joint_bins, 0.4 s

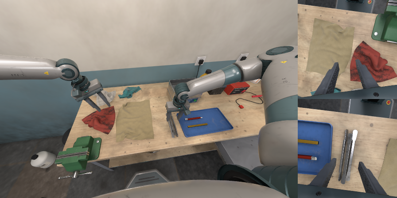R joints 98 44 -125 126 76 -63 -95, 462 -226 976, -1 0 -100, 3 100 0, 65. L joints 114 47 -123 119 -78 58 84, 524 204 1112, 0 -21 -98, -35 92 -20, 49. Torso joints 857. Base. Head -8 48. Camera 134 -11 1580, 66 -9 -75, -14 -99 0

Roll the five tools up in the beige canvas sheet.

108 128 132 119 113 130 127 114 128 128 129 128 128 129 128 99 127 128 128 128 128 128
